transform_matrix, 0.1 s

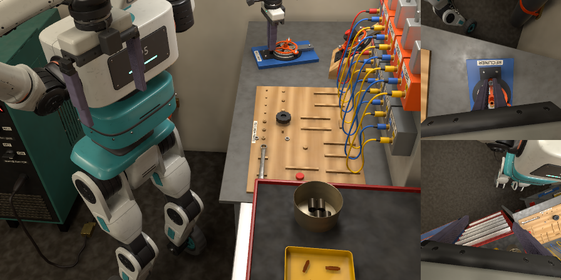R 330 -230 450, 0 0 -100, 0 100 0, 128. L 97 689 57, 0 0 -100, -80 60 0, 12. Base. Camera 944 -630 954, -51 55 -66, 77 63 -7
right matrix: -1.000 0.000 0.000 0.330 0.000 1.000 -0.001 -0.230 0.000 -0.001 -1.000 0.450; gripper: 0.128
left matrix: -0.598 -0.802 0.001 0.097 -0.802 0.598 0.001 0.689 -0.002 0.000 -1.000 0.057; gripper: 0.012
base: 0.000 0.000 0.000

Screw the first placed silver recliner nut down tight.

left matrix: -0.893 -0.450 0.001 0.098 -0.450 0.893 0.001 0.689 -0.002 0.000 -1.000 0.057; gripper: 0.000
